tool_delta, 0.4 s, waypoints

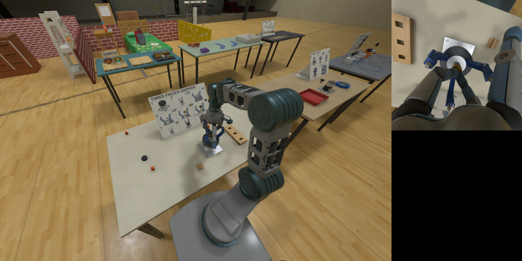R 94 558 524, 0 100 -1, -100 0 -1, 0, tips 0 -7 158, 121 0 141, 0 9 158, -120 0 141. Base. Head -24 47. Camera 721, 0 73 69, 100 0 0

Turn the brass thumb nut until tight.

R500500501501499392500t500501500i500500499m500496498r500500499 B500500500
